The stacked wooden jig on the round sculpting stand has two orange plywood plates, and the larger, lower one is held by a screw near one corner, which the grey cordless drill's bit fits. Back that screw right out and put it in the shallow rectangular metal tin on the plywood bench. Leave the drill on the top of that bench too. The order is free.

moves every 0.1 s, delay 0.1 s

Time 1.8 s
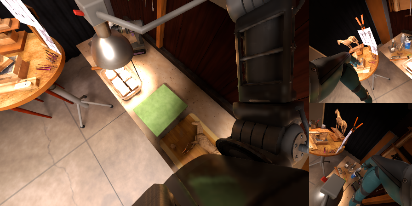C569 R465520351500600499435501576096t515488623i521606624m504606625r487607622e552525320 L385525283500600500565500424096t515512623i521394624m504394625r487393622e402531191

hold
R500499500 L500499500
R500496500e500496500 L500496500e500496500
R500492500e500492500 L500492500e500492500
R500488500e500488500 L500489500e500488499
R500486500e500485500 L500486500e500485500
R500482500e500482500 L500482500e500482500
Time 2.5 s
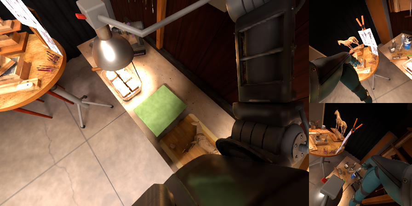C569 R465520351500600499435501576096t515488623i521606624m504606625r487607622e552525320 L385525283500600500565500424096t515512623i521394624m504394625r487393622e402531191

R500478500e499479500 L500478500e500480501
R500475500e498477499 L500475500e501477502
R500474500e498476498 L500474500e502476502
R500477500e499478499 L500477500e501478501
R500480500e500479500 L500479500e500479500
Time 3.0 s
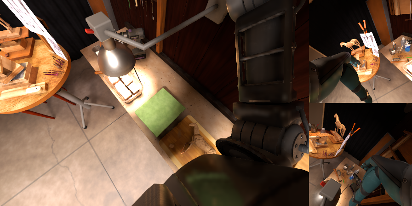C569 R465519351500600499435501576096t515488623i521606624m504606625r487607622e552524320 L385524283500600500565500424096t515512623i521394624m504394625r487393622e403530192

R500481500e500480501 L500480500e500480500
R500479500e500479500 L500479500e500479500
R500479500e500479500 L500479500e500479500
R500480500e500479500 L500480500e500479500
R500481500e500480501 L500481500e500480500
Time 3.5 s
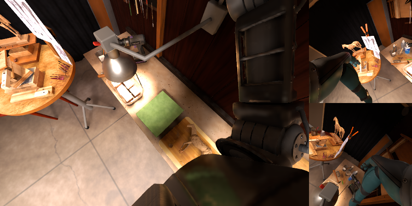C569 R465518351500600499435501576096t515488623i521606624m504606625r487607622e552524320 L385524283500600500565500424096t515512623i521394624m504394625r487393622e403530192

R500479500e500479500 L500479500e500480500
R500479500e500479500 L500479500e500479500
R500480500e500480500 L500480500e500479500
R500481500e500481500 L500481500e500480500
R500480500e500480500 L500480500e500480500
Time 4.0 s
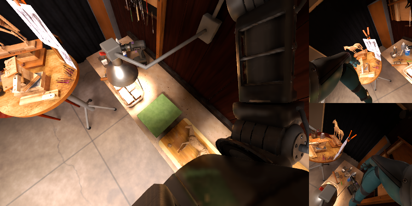C569 R465519351500600499435501576096t515488623i521606624m504606625r487607622e552524320 L385524283500600500565500424096t515512623i521394624m504394625r487393622e403530192

R500480500e500480500 L500480500e500480500
R500480500e500480500 L500480500e500480500
R500480500e500480500 L500480500e500480500
R500480500e500480500 L500480500e500480500
R500480500e500480500 L500480500e500480500
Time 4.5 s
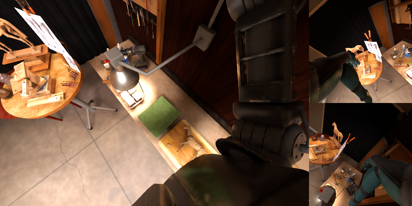C569 R465518351500600499435501576096t515488623i521606624m504606625r487607622e552524320 L385524283500600500565500424096t515512623i521394624m504394625r487393622e403530192

R500480500e500480500 L500481500e500480500
R500480500e500480500 L500481500e500481500
R500481500e500481500 L500481500e500481500
R500481500e500481501 L500481500e500481500
R500480500e500480501 L500479500e500480500
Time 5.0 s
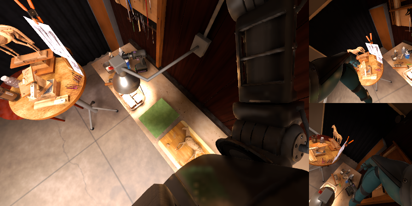C569 R465518351500600499435501576096t515488623i521606624m504606625r487607622e552524320 L385524283500600500565500424096t515512623i521394624m504394625r487393622e403530192

R500479500e500479500 L500479500e500479500
R500479500e500479500 L500479500e500479500
R500480500e500479500 L500480500e500479500
R500479500e500479500 L500479500e500479500
R500479500e500479500 L500479500e500479500
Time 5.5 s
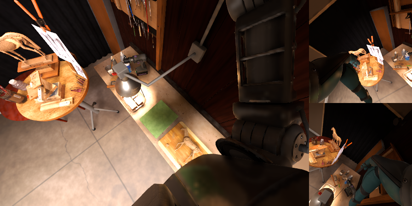C569 R465519351500600499435501576096t515488623i521606624m504606625r487607622e552524320 L385524283500600500565500424096t515512623i521394624m504394625r487393622e403530192

R500479500e500479500 L500479500e500479500
R500480500e500480500 L500480500e500480500
R500480500e500480500 L500480500e500480500
R500480500e500480500 L500480500e500480500
R500482500e501481501 L500482500e499481500
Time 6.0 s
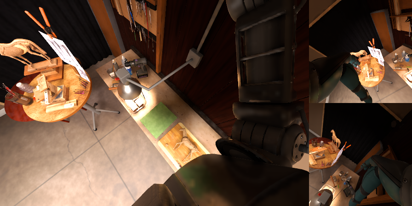C569 R465518351500600499435501576096t515488623i521606624m504606625r487607622e552524320 L385524283500600500565500424096t515512623i521394624m504394625r487393622e403530192

R500485500e502483502 L500485500e498483498
R500489500e502486503 L500489500e498486498
R500493500e501491501 L500492500e499491499
R500496500e500496500 Le500496500
R500498500
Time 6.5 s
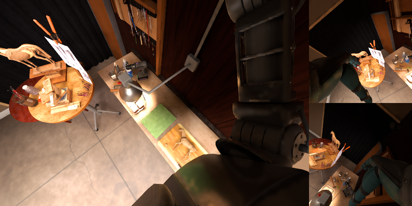C569 R465521351500600499435501576096t515488623i521606624m504606625r487607622e553525321 L385526283500600500565500424096t515512623i521394624m504394625r487393622e402531191

hold
hold
R496502493499502501500 L501508502500500499500t500496501i500505501m500505500r500505500
R490504485497504502500 L501519504501499498500
R483509474494507503500 L501534506501498496500i500506501m500505500r500505500
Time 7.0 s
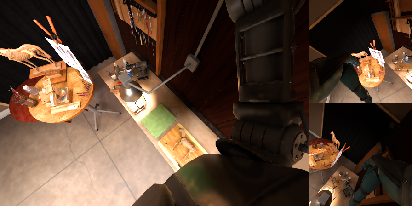C569 R464521350499600498436501577096t515488623i521606624m504606625r487607622e552525320 L385526283500600500565500424096t515511623i521395625m504395625r488394622e402532191

R478511466492510504500 L501543508501498494500t500497501i500501500m500501500r500504500
R475513462491511504500 L502550509501498493500t500490502i500505501m500502500
R475513461491511505500 L502550509502498493500t500497500i500501500m500501500e490524491
R475514460491511505500 L502551509502498493500t500492501i500505501m500503500e491523491
R474513459491511505500 L502552510502498493500t500486501i500508501m500505500e492524493
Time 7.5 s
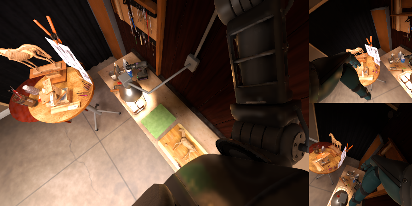C569 R452526332491599486450508586096t515488623i521606624m504606625r487607622e546526319 L386549287510599502567495426085t515502626i521403626m504400625r488401622e396543188

R474513460491511505500 L502552510502498494500t500503499i500499499m500501500e494523495
R475514460491511505500 L501551509502498494500i500496499
R475514460491511505500 L502551509501498493500
R474513460491511505500 L502552510501497493500
R475514460491511505500 L501552510502497493500
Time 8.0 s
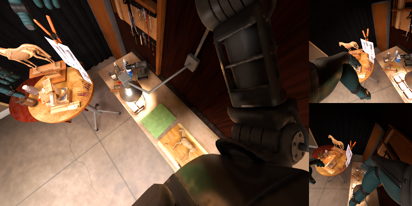C569 R438533310478594473467519593096t515488623i521606624m504606625r487607622e536527315 L388576292522597506569488428086t515504624i521402625m504402625r488401622e393555185

R476513460492511505500 L501551509502498494500e498522497
R476512462492511505500 L502548509502498494500e499518499
R478512466492510504500 L502544508502498495500
R485509476494507503500 L501532505501498496500
R492504487497504502500 L501517503
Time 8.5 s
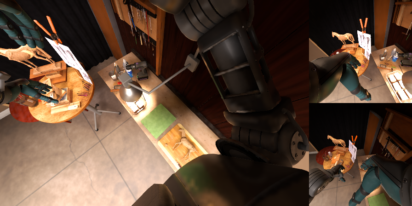C569 R425540290465587465484531594096t515488623i521606624m504606625r487607622e524528310 L389602297533594509570483431088t515505624i521402625m504401625r488401622e392567185

R496501495 L500506502
hold
hold
hold
B502500497
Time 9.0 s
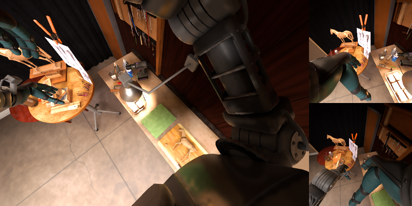C569 R422541286462585464487533593096t515488623i521606624m504606625r487607622e522528308 L389607298534593510571482432088t515505624i521402625m504401625r488401622e393569185

B506500489
B513500477
B521500464
B528501452
B534502442
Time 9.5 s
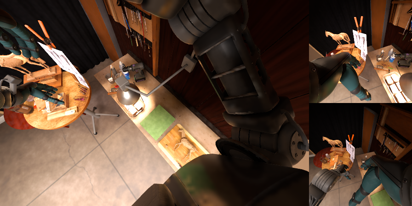C569 R422541286462585464487533593096t515488623i521606624m504606625r487607622e522528308 L389607298534593510571482432088t515505624i521402625m504401625r488401622e392569185

B539503434
B543506427
B545509423
B546511421
B546514421
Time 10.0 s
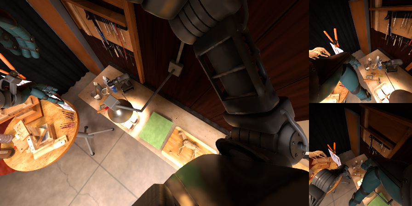C569 R422541286462585464487533593096t515488623i521606624m504606625r487607622e522528308 L389607298534593510571482432088t515505624i521402625m504401625r488401622e393569185

B543517423
B540518427
B535517434
B529517442
B523515452
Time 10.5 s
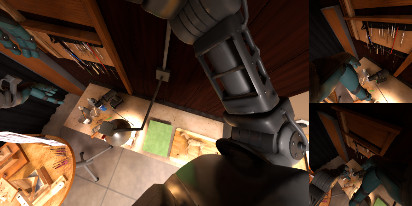C569 R422541286462585464487533593096t515488623i521606624m504606625r487607622e523528308 L389607298534593510570482431088t515505624i521402625m504401625r488401622e393569185

B518512462
B511509474
B505505488
hold
hold
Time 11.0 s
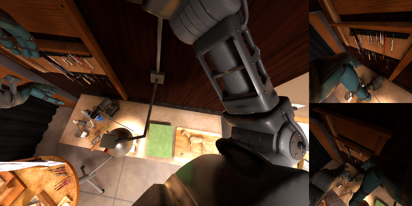C569 R422541286462585464487533593096t515488623i521606624m504606625r487607622e522528308 L389607298534593510571482432088t515505624i521402625m504401625r488401622e393569185

hold
hold
L501507502500500501500
L503517505499499503500
L506530510498499505500
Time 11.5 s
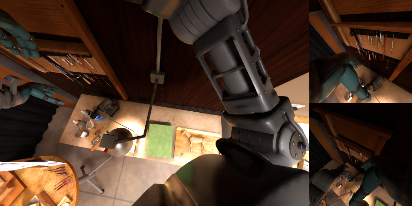C569 R422541286462585464487533593096t515488623i521606624m504606625r487607622e522528308 L389608298534594510571482432088t515505624i521402625m504401625r488401622e393569185

L507540513498498506500
L508545514498498507500
L508546514498498507500e506513519
L508547515497498507500e508513521
L508548515497498508500e510515523
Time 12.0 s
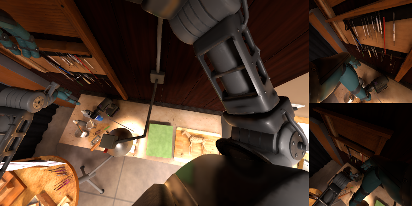C569 R422541286462585464487533593096t515488623i521606624m504606625r487607622e522528308 L393628305523597507574487434088t515505624i521402625m504401625r488401622e395576193

L508547515498498508500e511516524
L508547515498498508500
L508546515498498507500
L508545514498498507500
L507543513498498507500
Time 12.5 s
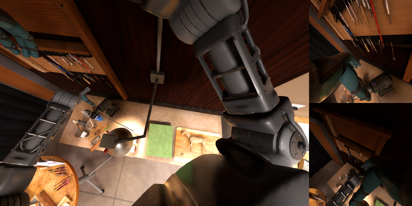C569 R422541286462585464487533593096t515488623i521606624m504606625r487607622e522528308 L397653312510599503578494437088t515505624i521402625m504401625r488401622e401584206

L507539512498498507500e520516524
L505527509499498505500
L502515505
L500506501500500501500
hold
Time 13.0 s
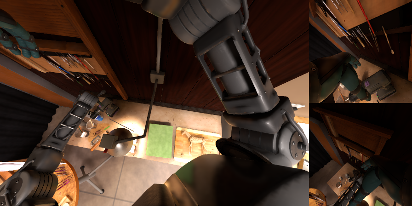C569 R422541286462585464487533593096t515488623i521606624m504606625r487607622e522528308 L399670317500600500580500440088t515505624i521402625m504401625r488401622e410592215

hold
hold
L499508501t500496501i500502500m500501500r500503500
L498518501t500489501i500505501m500503500
L498530501t500495501i500502500m500501500r500502500
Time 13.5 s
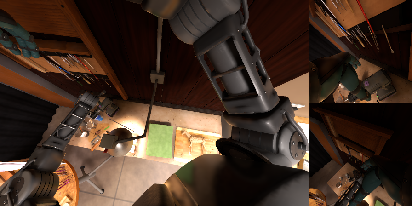C569 R422541286462585464487533593096t515488623i521606624m504606625r487607622e522528308 L399671317500600500580500440087t515504624i521402625m504401625r488401622e410593216

L498537502t500490501i500505501m500503500
L498539501t500505499i500499499m500501500
L499536500e517514510
L499531500
L500527501i500499500
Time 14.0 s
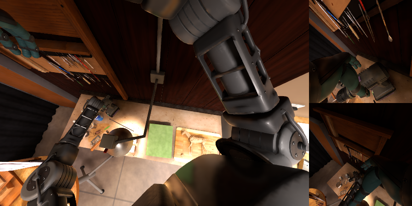C569 R422541286462585464487533593096t515488623i521606624m504606625r487607622e522528308 L398689318500600500580500440079t515499625i521405625m504404625r488404622e418601220

L500519500
L500510500
L499503500
hold
hold
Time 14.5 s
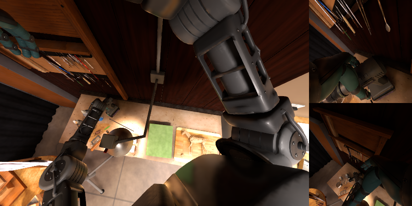C569 R422541286462585464487533593096t515488623i521606624m504606625r487607622e522528308 L398698318500600500580500440083t515502624i521404625m504404625r488404622e424606223

hold
L500500500499501500500t500494500i500505500m500505500r500505500
hold
L500500500500500500500i500505500m500505500r500505500
L500500500t500495500i500505500m500505500r500505500
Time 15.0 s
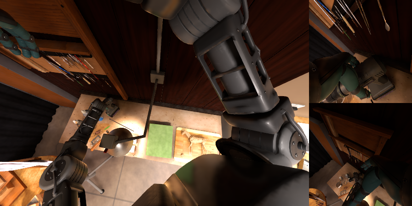C569 R422541286462585464487533593096t515488623i521606624m504606625r487607622e522528308 L398698318500600499579500439075t515498624i521408625m504408625r488407622e424606223

Lt500495500i500505500m500505500r500505500
Lt500495500i500505500m500505500r500505500
Lt500495500i500505500m500505500r500505500
Lt500495500i500505500m500505500r500505500
Lt500495500i500505500m500505500r500505500
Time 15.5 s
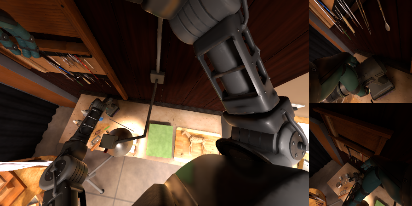C569 R422541286462585464487533593096t515488623i521606624m504606625r487607622e522528308 L398698318500600500579500439061t515491624i521415625m504415625r488414622e424606223

Lt500496500i500505500m500505500r500505500
Lt500496500i500505500m500505500r500505500
Lt500501500i500505500m500505500r500505500
Li500501500m500505500r500505500
Lt500492500i500504500m500502500r500501500
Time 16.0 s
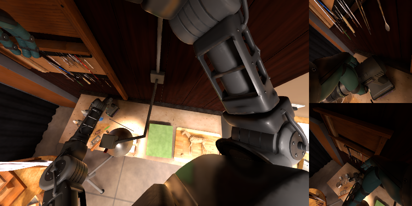C569 R422541286462585464487533593096t515488623i521606624m504606625r487607622e522528308 L398698318500600500579500439051t515488624i521422625m504422625r488421622e424606223

Lt501474496i500512498m500505499r500502500
Lt503459489i500521495m500509497r500505499
Lt504457486i499523494m500512496r500506499
Lt504457486i499526494m500514496r500507499
Li499526493m500514496
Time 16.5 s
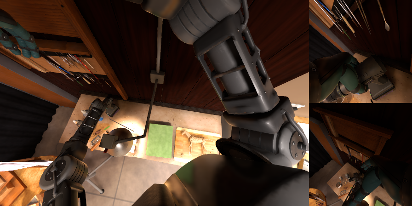C569 R422541286462585464487533593096t515488623i521606624m504606625r487607622e522528308 L398698318500600500579500439046t515485624i521423625m504423625r488422622e424606223

hold
hold
hold
hold
hold
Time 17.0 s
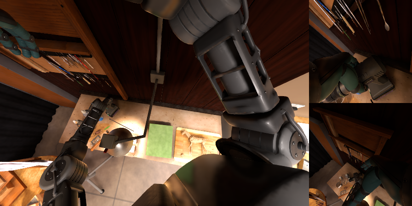C569 R422541286462585464487533593096t515488623i521606624m504606625r487607622e522528308 L398698318500600500579500439046t515485624i521424625m504423625r487422622e424606223

L499498501
hold
hold
L500490501
L500481501
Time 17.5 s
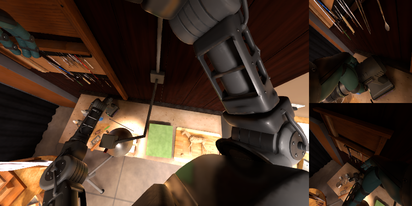C569 R422541286462585464487533593096t515488623i521606624m504606625r487607622e522528308 L398698318500600500579500439046t515485625i521424625m504424625r487423622e424606223

L498467502
L497456503t501457485r501506499
L498447503e475474490
L500447502e478475492
L499449502e482477492
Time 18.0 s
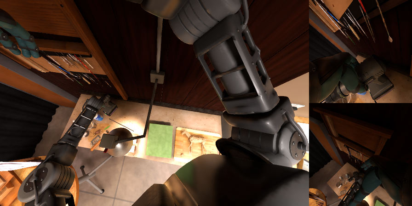C569 R422541286462585464487533593096t515488623i521606624m504606625r487607622e522528308 L398684318500600500579500439046t517485625i521423625m504424625r488423622e415599219

L500454500500501500500e485481493
L504456497501504500500e483480489
L508459493501507500500e482481485
L514464488500511500500e482483481
L519468484500515500500e482484477
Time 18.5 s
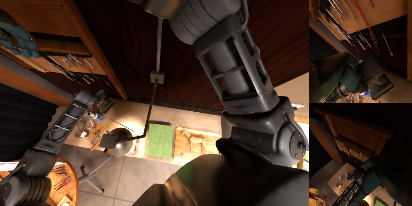C569 R422541286462585464487533593096t515488623i521606624m504606625r487607622e522528308 L400662316500600500576501435046t517485625i521423625m504424625r488423622e406589212

L521470481500518500500e483485476
L521469481500518499500t500457485e484483474
L523469481500518499500e486484475
L523469481500518500500e489484479
L522470481499518500500e490484478
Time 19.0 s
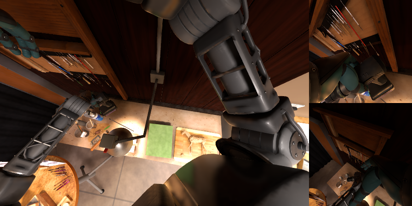C569 R422541286462585464487533593096t515488623i521606624m504606625r487607622e522528308 L411648306500600500554501416046t516485625i521423625m504424625r488423622e398581199

L519469482500518499500e492483481
L514465483500518499500e492483478
L508460484500518500500e493482478
L499454485500517500500e494479478
L492451486500517500500e495477478
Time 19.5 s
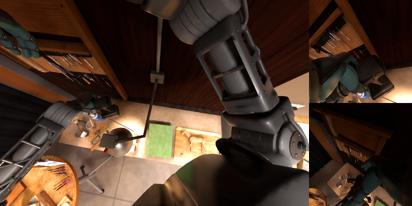C569 R422541286462585464487533593096t515488623i521606624m504606625r487607622e522528308 L420633296500600500523500403046t516485625i521423625m504424625r488423622e393573187

L488448486500517499500e496479478
Re500498500 L488446487500518499500e498482480
L488446487500518500500e499484484
L488446487500517500500e500485488
L488446487500517499500e500487489
